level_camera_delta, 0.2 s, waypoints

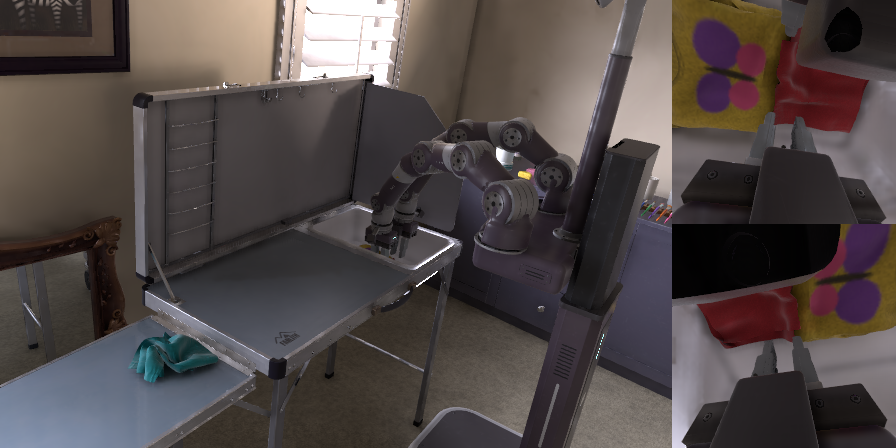R 308 842 1878, -1 100 -1, -81 0 59, 24. L 237 842 1788, 9 99 11, 82 -1 -58, 25. Base. Camera 1580, 4 37 93, 99 -11 0

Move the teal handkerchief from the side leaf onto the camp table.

R499471501500500500500 L498471501 B500500500
